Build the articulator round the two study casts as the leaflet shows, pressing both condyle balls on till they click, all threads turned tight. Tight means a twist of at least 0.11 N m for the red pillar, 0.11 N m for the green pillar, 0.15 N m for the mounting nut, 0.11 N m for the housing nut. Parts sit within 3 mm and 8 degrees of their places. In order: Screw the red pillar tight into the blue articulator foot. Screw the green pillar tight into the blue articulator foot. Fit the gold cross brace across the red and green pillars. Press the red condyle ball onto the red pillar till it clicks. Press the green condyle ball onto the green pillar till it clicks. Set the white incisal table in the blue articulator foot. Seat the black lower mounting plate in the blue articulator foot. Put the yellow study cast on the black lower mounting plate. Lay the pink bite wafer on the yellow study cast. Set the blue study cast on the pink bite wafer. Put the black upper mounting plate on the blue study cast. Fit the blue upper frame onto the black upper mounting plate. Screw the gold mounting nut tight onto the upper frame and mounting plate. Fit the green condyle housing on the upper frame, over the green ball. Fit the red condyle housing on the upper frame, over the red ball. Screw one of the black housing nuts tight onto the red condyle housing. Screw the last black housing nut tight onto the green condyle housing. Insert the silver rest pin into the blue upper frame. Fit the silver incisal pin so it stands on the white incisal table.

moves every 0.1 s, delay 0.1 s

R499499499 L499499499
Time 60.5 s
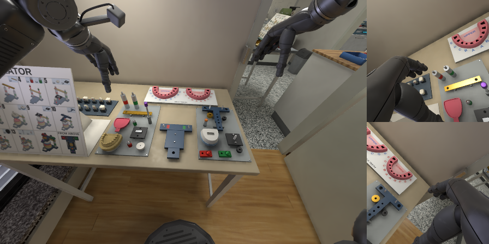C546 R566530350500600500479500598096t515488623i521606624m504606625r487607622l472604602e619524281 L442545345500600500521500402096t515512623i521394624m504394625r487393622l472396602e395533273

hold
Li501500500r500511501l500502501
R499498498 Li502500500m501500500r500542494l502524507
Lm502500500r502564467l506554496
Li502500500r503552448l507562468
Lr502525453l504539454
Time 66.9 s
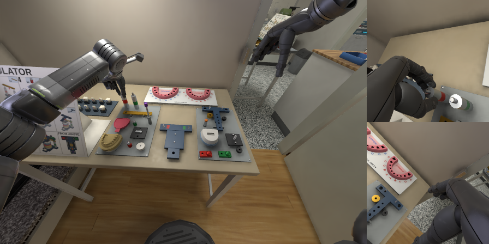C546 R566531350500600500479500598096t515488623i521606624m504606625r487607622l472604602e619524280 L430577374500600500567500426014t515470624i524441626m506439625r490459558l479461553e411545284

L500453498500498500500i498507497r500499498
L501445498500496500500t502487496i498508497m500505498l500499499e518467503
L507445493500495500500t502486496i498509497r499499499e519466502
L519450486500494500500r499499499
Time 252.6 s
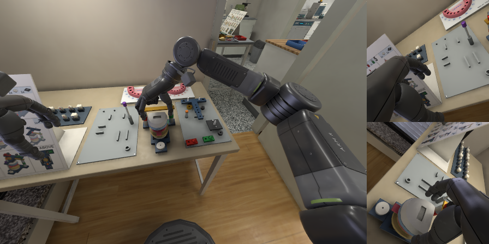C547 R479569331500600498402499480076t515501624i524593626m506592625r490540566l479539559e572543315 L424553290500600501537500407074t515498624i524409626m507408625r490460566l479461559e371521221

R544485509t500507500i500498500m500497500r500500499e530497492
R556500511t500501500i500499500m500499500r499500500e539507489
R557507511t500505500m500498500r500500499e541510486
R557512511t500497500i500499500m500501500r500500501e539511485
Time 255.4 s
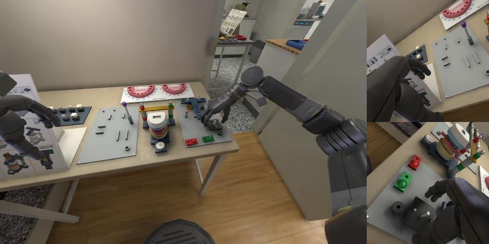C547 R538593345500600500402500479072t515504624i524591626m506590625r490540566l479539559e610556295 L424553290500600500537501407074t515498624i524409626m507408625r490460566l479461559e370521221

R500502499
hold
Rt500503500i500498500m500497500
Rt500505500i500496500m500495500
Rm500495500
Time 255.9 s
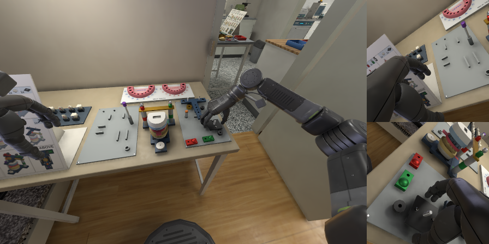C547 R538595345500600500402500479071t515504624i524590626m506590625r490540566l479539559e610557295 L424553290500600501537501407074t515498624i524409626m507408625r490460566l479461559e370521221

Rt500505500i500496500m500495500
Rt500504500i500496500m500495500
Rt500504500i500496500m500495500
Rt500504500i500496500m500495500
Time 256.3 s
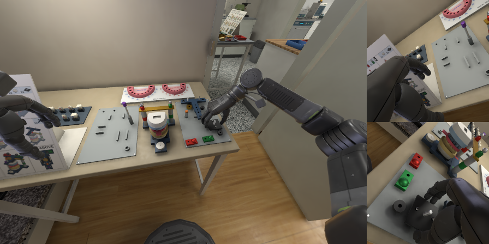C547 R538595345500600500402500479060t515510624i524585626m506584625r490540566l479539559e610557295 L424553290500600501537501407074t515498624i524409626m507408625r490460566l479461559e370521221

Rt500499500i500496500m500501500
Ri500495500m500501500
Rt500504500i500499500m500498500
Rt500513499i500497500m500493499r500500497l500501498
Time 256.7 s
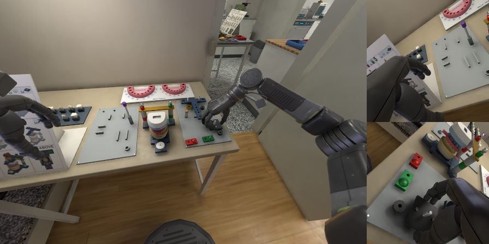C547 R538595345500600500402500479059t515508624i524581626m506583626r490540566l479539559e610557295 L424553290500600501537501407074t515498624i524409626m507408625r490460566l479461559e370521221

Rt501520498i499494499m500491498l501500497
Ri499492499m500491498l501500497
Rt501519498i499491499m500490498r500500497l501500497
hold
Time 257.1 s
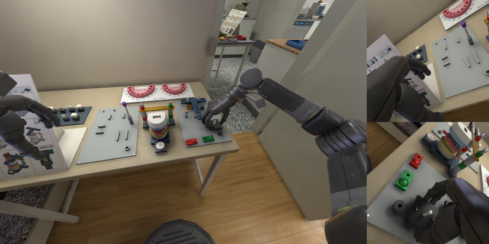C547 R538595345500600500402500479055t515511624i524582625m506581625r490540564l479539557e610557295 L424553290500600500537501407074t515498624i524409626m507408625r490460566l479461559e370521221

Rr500500497l500500498
Rr500500497l500500498
hold
R500495499r500501497l500501498
R500487499
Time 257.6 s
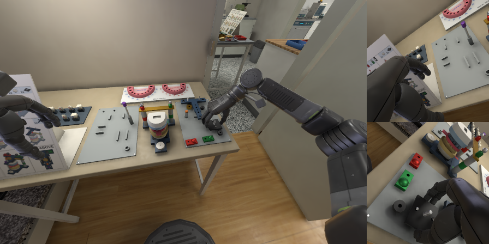C547 R538595345500600500402500479055t515511624i524582625m507581625r490540560l479539554e610557295 L424553290500600501537501407074t515498624i524409626m507408625r490460566l479461559e370521221

R499477499
R498468499r500501498l500501499
R491463497e494484507
R479461494
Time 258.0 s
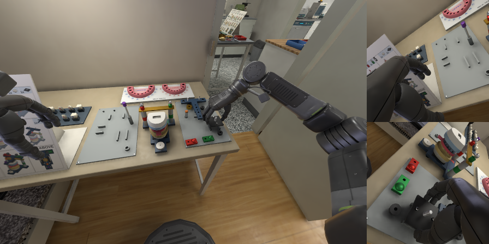C547 R538587345500600500402500479055t515511624i524582625m507581625r490541558l478540552e609554296 L424553290500600500537501407074t515498624i524409626m507408625r490460566l479461559e370521221

R465465490r500502499l500501499
R455473488500501500500
R450480487
R449483487e472490518
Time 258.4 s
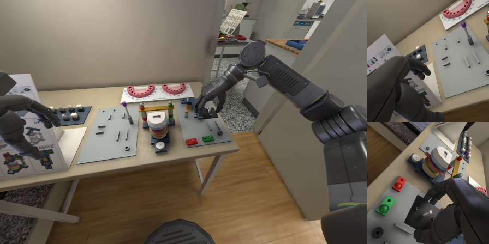C547 R526574342500600500402500480055t515511624i524582625m507581625r490543556l478542551e603549301 L424553290500600501537501407074t515498624i524409626m507408625r490460566l479461559e370521221

R448483486e469488518
R449484486e467488517
R449484487e465489516
R450484487e464488514
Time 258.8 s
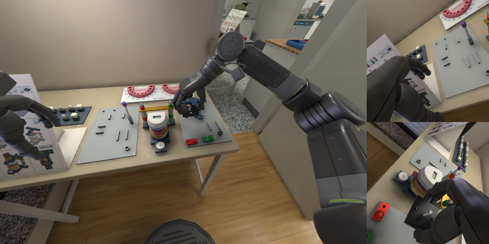C547 R505568337500600500402500480055t515511624i524582625m507581625r490543556l478542551e591545308 L424553290500600500537501407074t515498624i524409626m507408625r490460566l479461559e370521221

R453485488
R458487488500501500500
R465493490
R472500492
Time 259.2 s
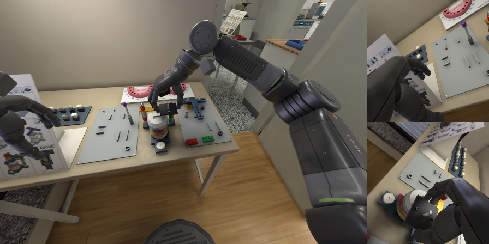C547 R487563332500600500402500480055t515511624i524582625m507581625r490543556l478542551e577540313 L424553290500600501537501407074t515498624i524409626m507408625r490460566l479461559e371521221

R482507495
R492511497
R499510499
R501506499
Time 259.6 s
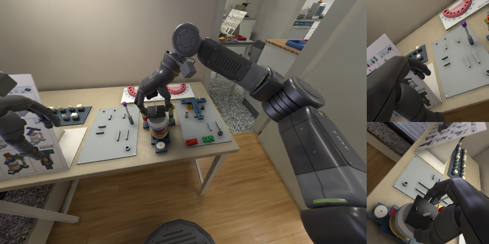C547 R479564330501600500402500481055t515511624i524582625m507581625r490543556l478542551e571541315 L424553290500600501537501407074t515498624i524409626m507408625r490460566l479461559e371521221

hold
hold
hold
hold
hold
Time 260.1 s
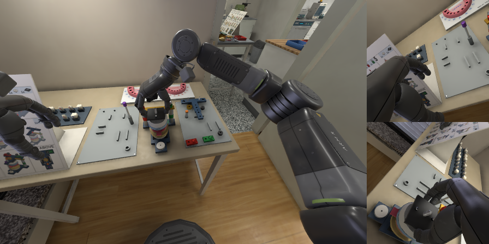C547 R478567330500600500402500481055t515511624i524582625m507581625r490543556l478542551e571542315 L424553290500600501537501407074t515498624i524409626m507408625r490460566l479461559e371521221

R502498500
hold
hold
R502499499
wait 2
R501500499
R502502499
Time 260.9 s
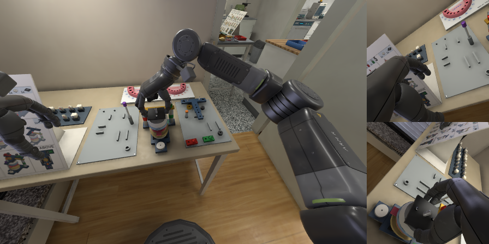C547 R478567330500600500402500481055t515511624i524582625m507581625r490543556l478542551e571542315 L424553290500600501537501407074t515498624i524409626m507408625r490460566l479461559e371521221

R502504499501500500500
R502505499
R501505499
R501506499e502501500
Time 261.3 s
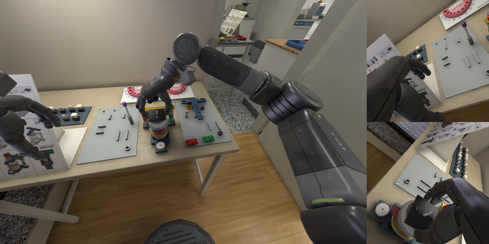C547 R479568330500600501402500481055t515511624i524582625m507581625r490543556l478542551e572543315 L424553290500600501537501407074t515498624i524409626m507408625r490460566l479461559e371521221

R501505500
R501503500
hold
hold
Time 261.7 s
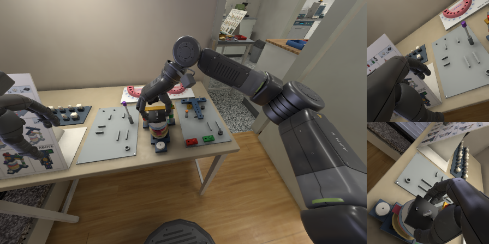C547 R479570330500600501402500481055t515511624i524581625m507581625r490543556l478542551e573543314 L424553290500600501537501407074t515498624i524409626m507408625r490460566l479461559e371521221

Rt501515499i500493500m499492499
Rt501506500i500497500m500497500
Rt500499500i500501500m500501500
Rt500499500
Rt500498500i500502500m500502500
Rt500498500i500502500m500502500
Rt500495500i500505500m500505500r500500501l500500501
Rt500496500m500506500r500498504l501498504
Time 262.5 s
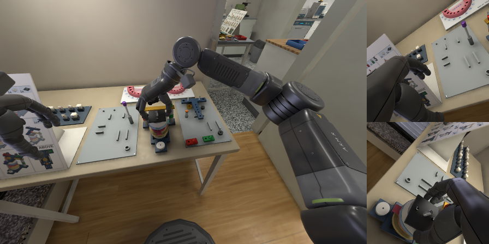C547 R479570330500600501402500481060t515509625i524584626m507584625r490543556l478542551e573543314 L424553290500600500537500407074t515498624i524409626m507408625r490460566l479461559e371521221

Rm500504500r500499503l500499503
Rm500501500r500498506l500499504
Rr500499505
Rr500500504l501498504
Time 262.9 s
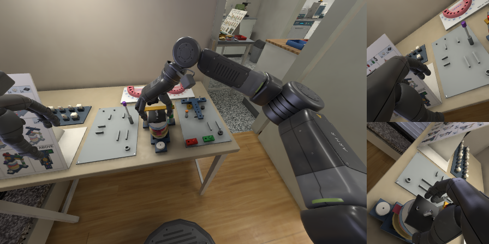C547 R479570330500600501402500481068t515505625i524588625m507589625r490541560l478541554e573543314 L424553290500600501537501407074t515498624i524409626m507408625r490460566l479461559e371521221

Rt500501500r500500502
Rr500500502l501499503
hold
Rr500500502
R501495499l500500501
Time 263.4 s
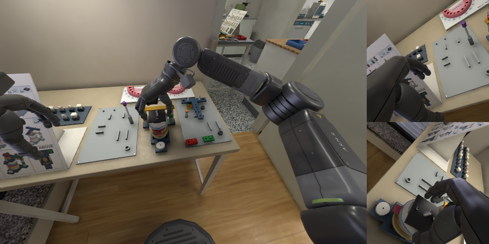C547 R479570330500600501402500481068t515505625i524588625m507588625r490541565l479539559e573543314 L424553290500600501537501407074t515498624i524409626m507408625r490460566l479461559e371521221

R501487499
R503478502500501500500t500495500i500506500m500505500
R508474509500502500500t500489500i500511500m500511500
R515480520500503501500t500484499i500512500m500516500
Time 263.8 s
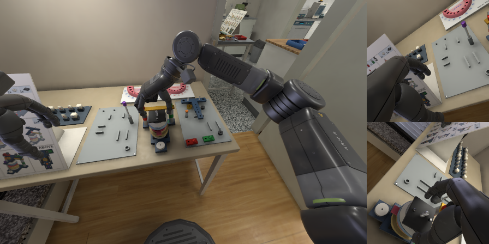C547 R479566330500600501402500481069t515505625i524589626m507589625r490541566l479539560e572541314 L424553290500600501537501407074t515498624i524409626m507408625r490460566l479461559e371521221

R522494533500505501500i500509500m500513500
R527507541500506500500t500493499i500507499e509503498
R529513544500506500500
R529514544500506500500
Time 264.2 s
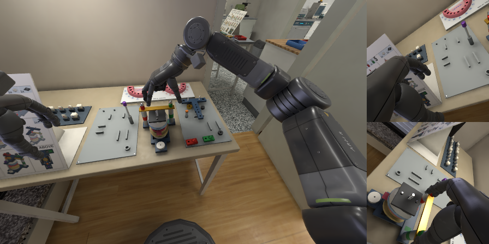C547 R486563342500600500401500487096t515489623i524603625m507605626r490541566l479539560e574540314 L424553290500600501537501407074t515498624i524409626m507408625r490460566l479461559e371521221

R530514544500506500500
R529514544500506500500
R529514544501507500500
R528514543501507499500
